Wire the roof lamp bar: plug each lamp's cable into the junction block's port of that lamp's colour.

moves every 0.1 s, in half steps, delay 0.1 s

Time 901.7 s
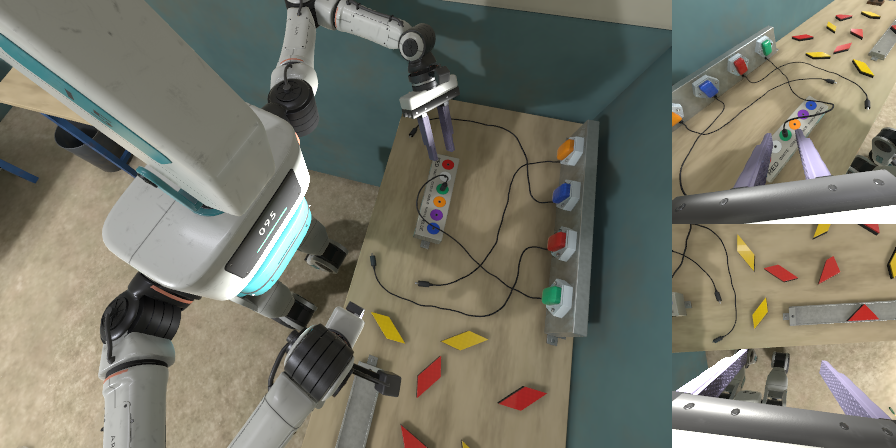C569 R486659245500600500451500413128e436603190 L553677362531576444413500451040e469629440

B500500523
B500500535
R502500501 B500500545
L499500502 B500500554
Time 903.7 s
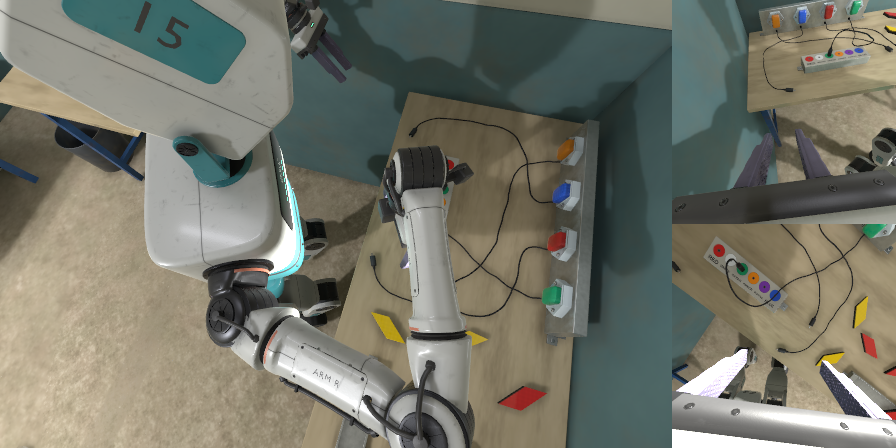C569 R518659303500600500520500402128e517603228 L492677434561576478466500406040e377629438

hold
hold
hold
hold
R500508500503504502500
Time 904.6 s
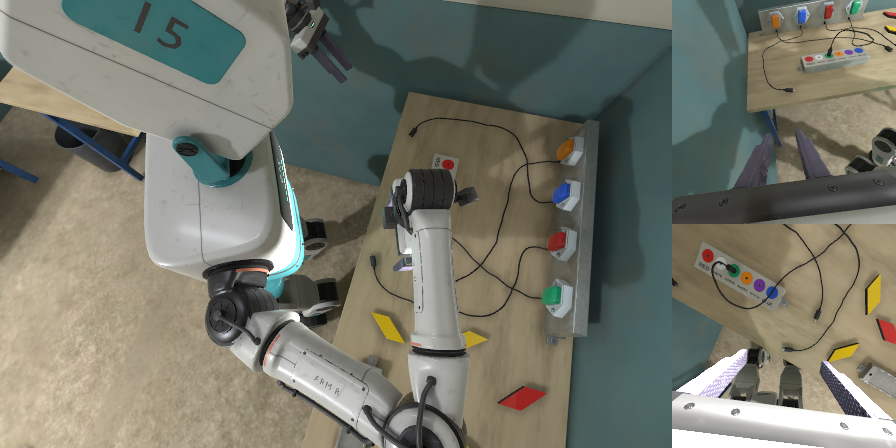C569 R518667303492599509499509400128e516608224 L492677434561576478466500406040e377629438

R480600501524582537500
R475600498523588541500
R471590493518586542500
R469576489513576539500
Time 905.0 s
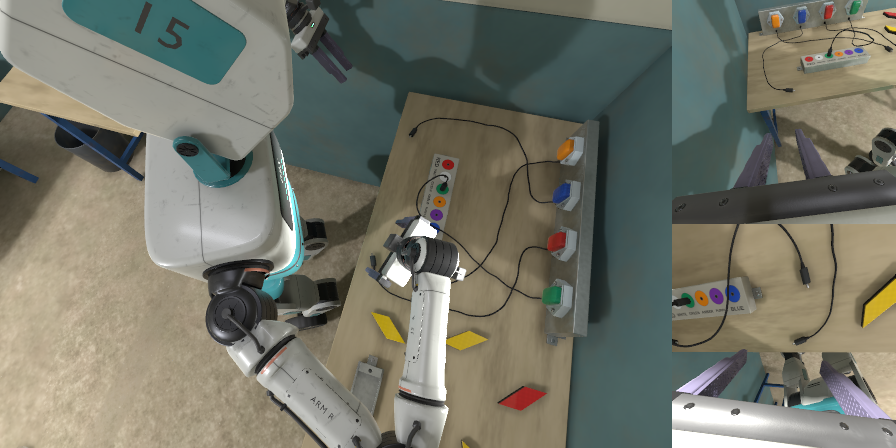C569 R513689303478591536436515424128e508624209 L492677434561576478466500406040e377629438

R473558490507562533500
R482538491504542524500
R490518493502522511500
R497506498
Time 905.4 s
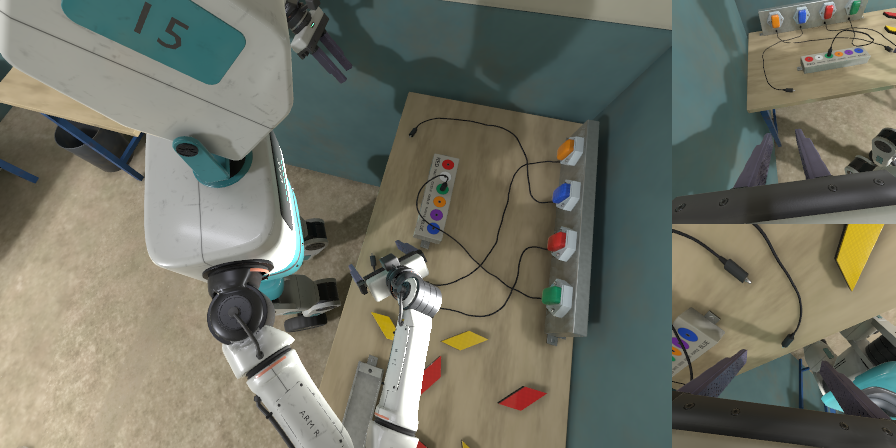C569 R508700301476583550410500457128e498632199 L492677434561576478466500406040e377629438

R500500500500500500500
R500500500
R500500500
R500500500500500500460
R500502500500500500460
R500506500500498500460
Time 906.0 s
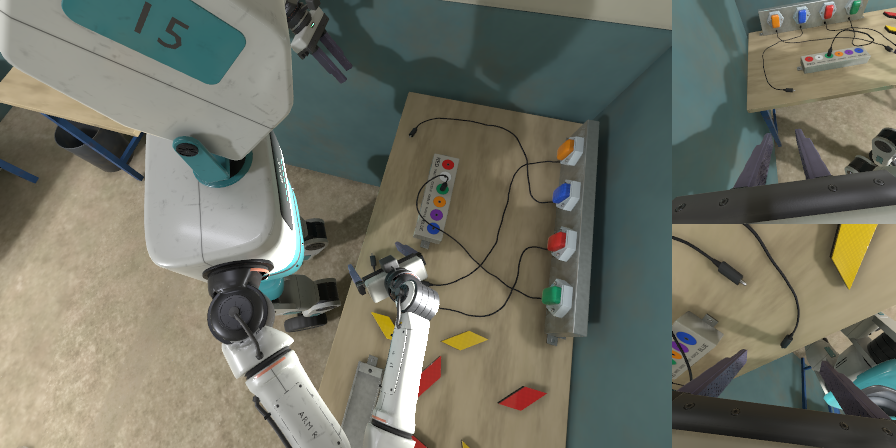C569 R508701301477583551409500458128e496632198 L492677434561576478466500406040e377629438

R500510500
R499514502500498500460
R498518499500500500460
R498522499500500500460
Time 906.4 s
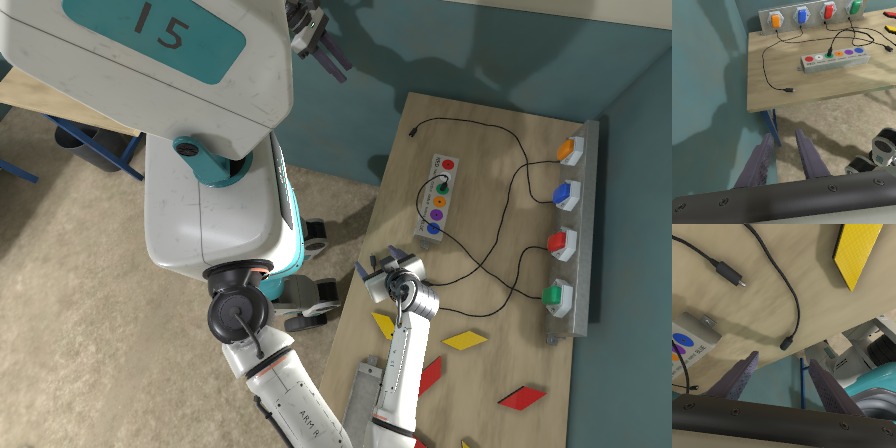C569 R507703301476583551410500457088e497633198 L492677434561576478466500406040e377629438

R500526500500500500473
R502530501
R500532500
R500528500
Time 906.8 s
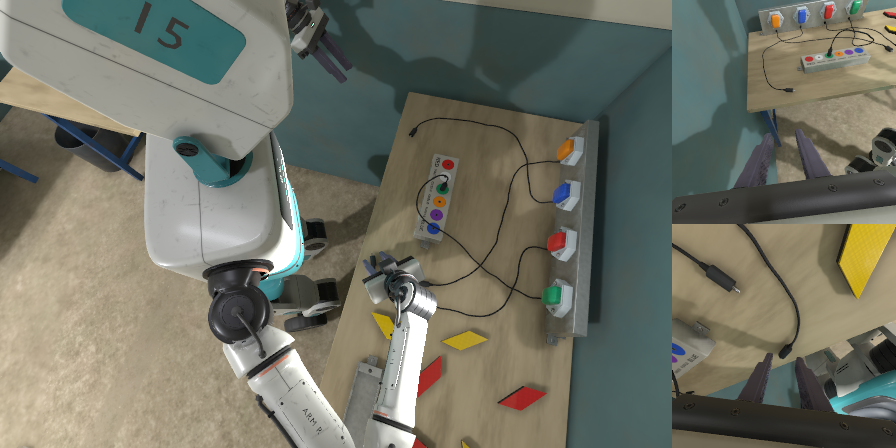C569 R507709301476583551410500457040e497635199 L492677434561576478466500406040e377629438

R500520500
R500510500
R500504500
hold
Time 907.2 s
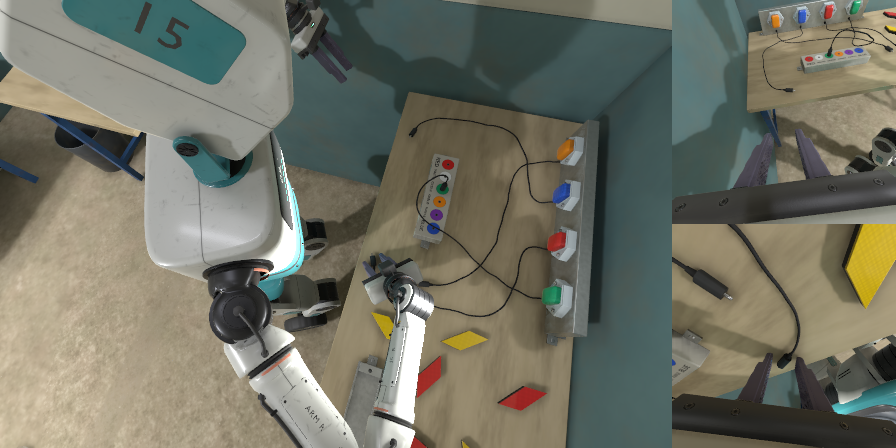C569 R507713301476583551410500457040e498636199 L492677434561576478466500406040e377629438

hold
R500500500500498500460
hold
hold
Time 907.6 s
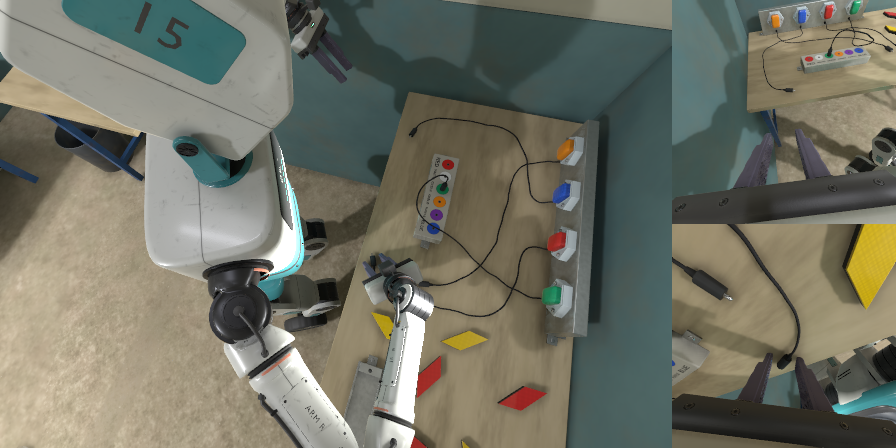C569 R507713301476583550410500456040e498637199 L492677434561576478466500406040e377629438

hold
hold
hold
hold
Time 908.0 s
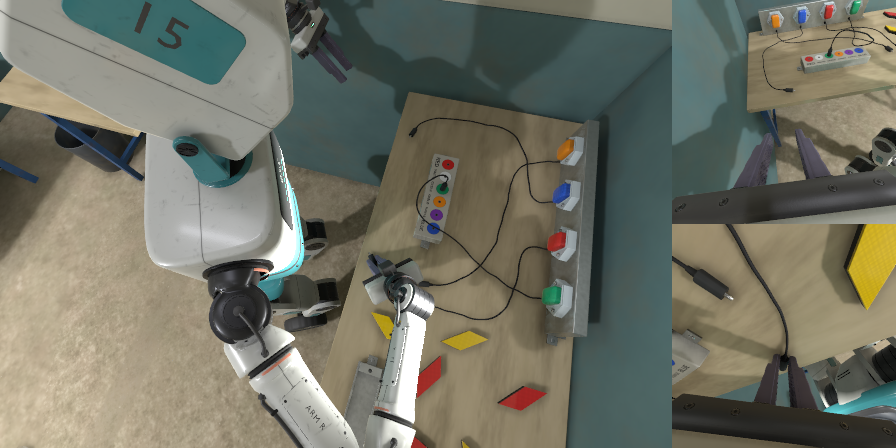C569 R507713301476583550410500456015e498637200 L492677434561576478466500406040e377629438

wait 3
R500484500
R500466500498500499500
R503446502497494491500
R509432508493486481500
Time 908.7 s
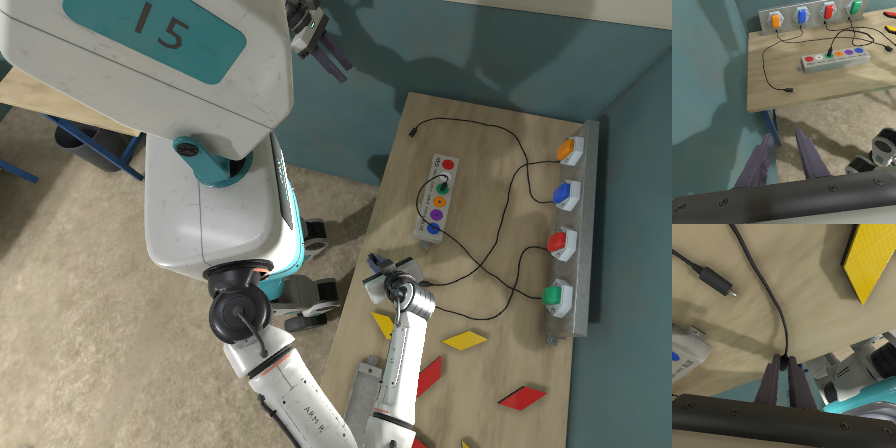C569 R507710301476583550410500456015e498635199 L492677434561576478466500406040e377629438

R516432515490480475500e529466521
R523438524491478473500e539466532
R533444533491478473500e546466544
R539450542490480472500
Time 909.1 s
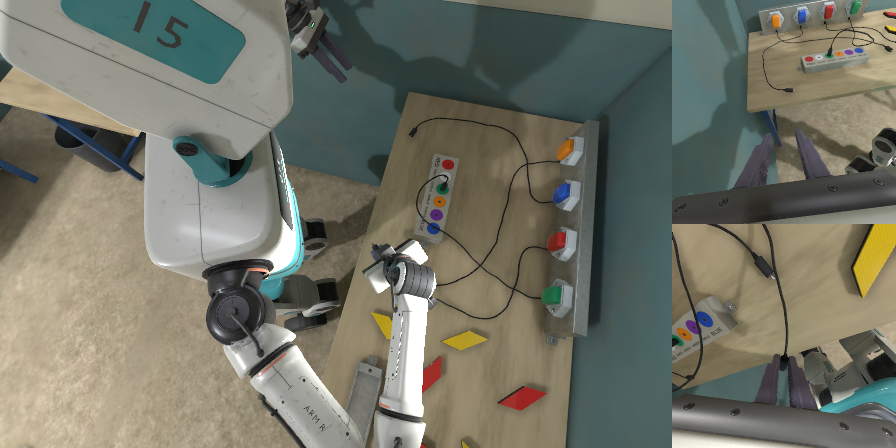C569 R511695304485589542418513444015e503629203 L492677434561576478466500406040e377629438

R548460550490480472500
R554470556490480472500
R556478560490478472500
R555486562491478470500
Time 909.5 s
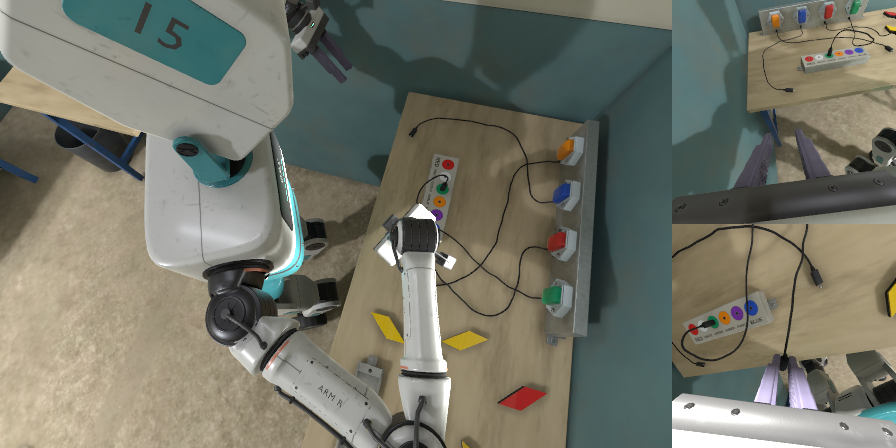C569 R521686315499594533432524431015e515622218 L492677434561576478466500406040e377629438

R555492562492480471500
R555494562491480473500
R555494562491480470500e522474576
R555494562491480470500
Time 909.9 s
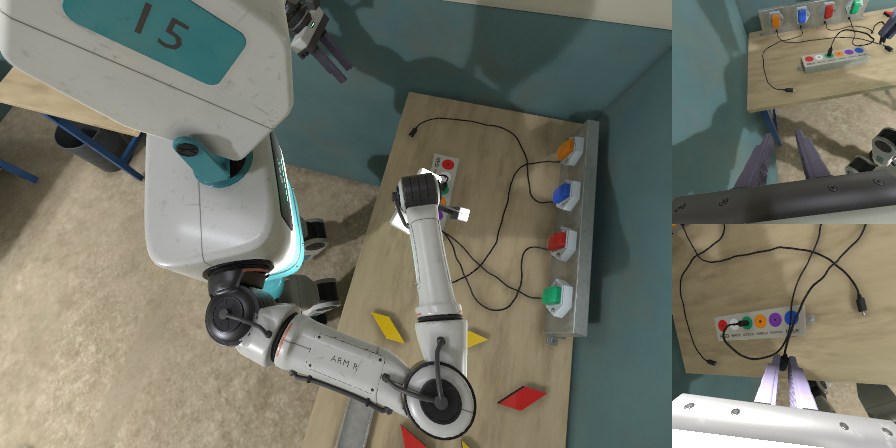C569 R533684329514595527450530419015e523618235 L492677434561576478466500406040e377629438

R554494564491478470500
R555494562492478471500
R554494561492480471500
R552494563491480470500
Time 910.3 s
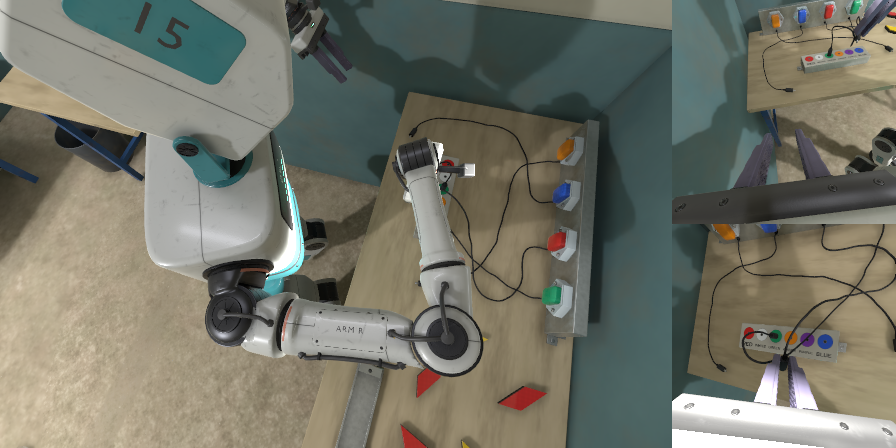C569 R545682343531592524471533410015e526614252 L492677434561576478466500406040e377629438

R552496563490478472500
R551496561490478472500
R547500559492480471500
R544504557492480471500
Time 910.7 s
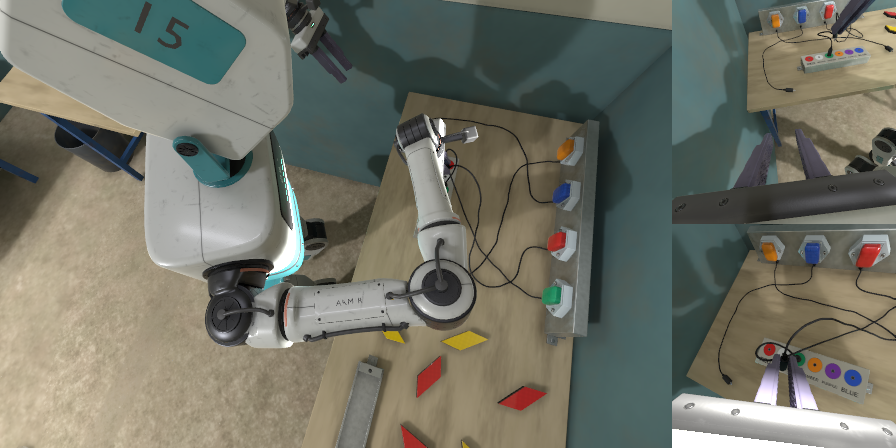C569 R557682356546586523493529404015e526613267 L492677434561576478466500406040e377629438

R538514548491478470500
R531524541491478470500
R520530532491478473500
R514534523491478473500
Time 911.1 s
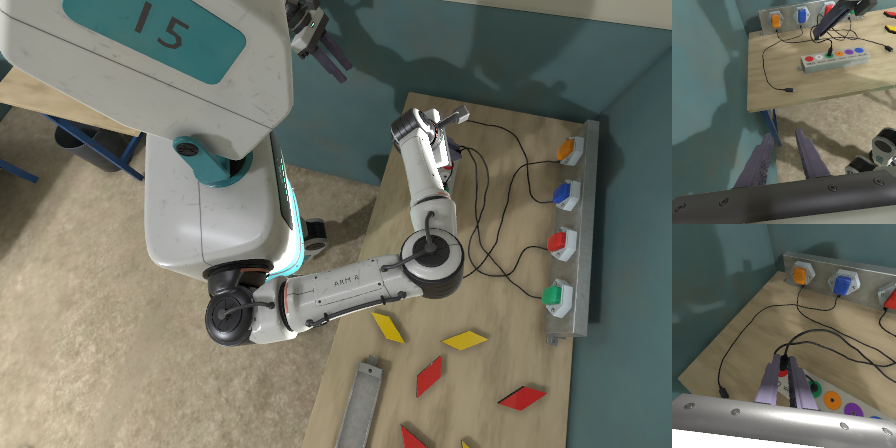C569 R565684368560576525514521403015e524615278 L492677434561576478466500406040e377629438

R505534515491480470500
R496534509490480472500
R495526504492482476500
R494518501494484480500
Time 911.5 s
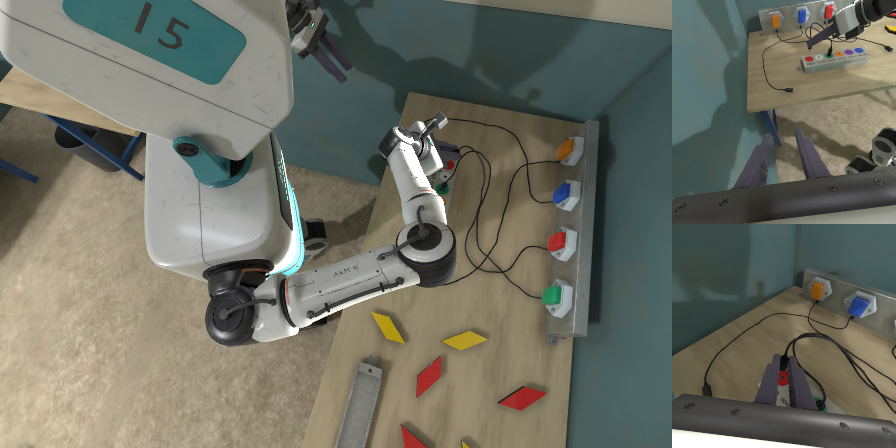C569 R567692372571564531533509406015e524619282 L492677434561576478466500406040e377629438

R496512500495488485500
R497506501495494492500
R500502500498498496500
hold
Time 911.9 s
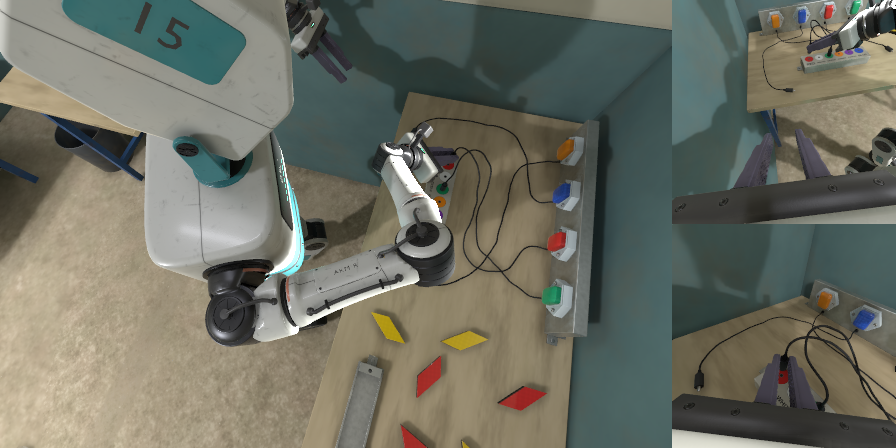C569 R566695372575556535542501409015e524620283 L492677434561576478466500406040e377629438

hold
R500500500
hold
R500506500
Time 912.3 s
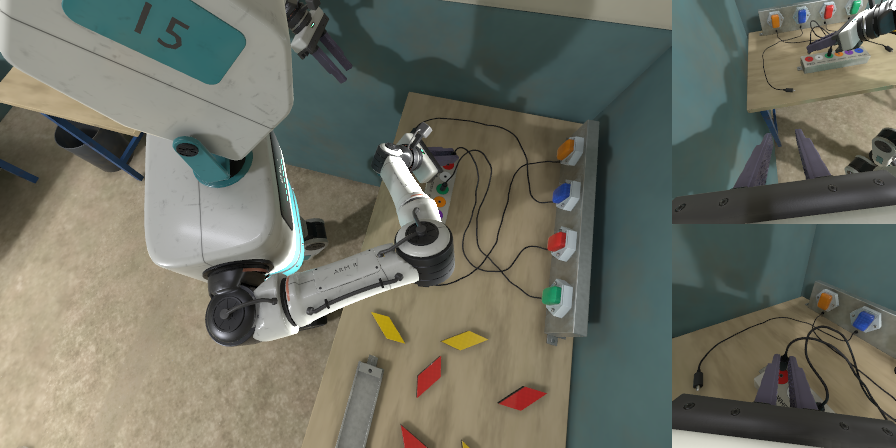C569 R566695372575556535542500409015e524620283 L492677434561576478466500406040e377629438

R501512498
R501514498
R500516500
R497516501
